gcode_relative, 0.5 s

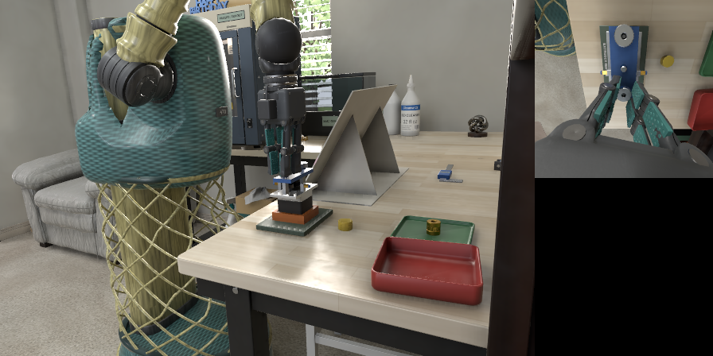R 557 -318 894, 0 0 -100, 95 -32 0, 21. Camera 902 -1020 1054, -47 85 -23, 88 47 -6

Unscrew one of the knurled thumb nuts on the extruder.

G91 G1 X0.2 Y-0.3 Z-0.6 A-0.1 B0.1 C25.4 S11.5
